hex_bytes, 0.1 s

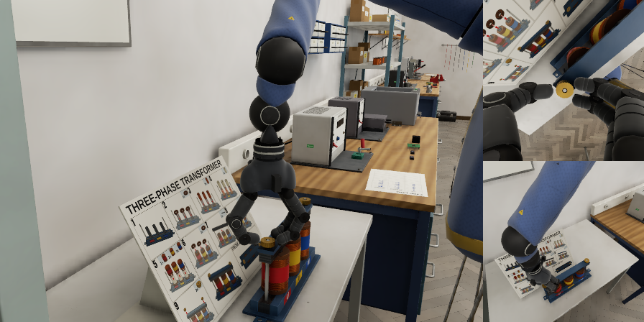R 56 385 806, 1 100 0, 95 0 32, 31, tips 0 -28 158, 15 25 160, -15 26 160. Base. Camera 551, 0 26 97, 100 -1 0

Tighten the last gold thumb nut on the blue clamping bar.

7F88017FF8157F959DCCD800800800800800800800800800800800800
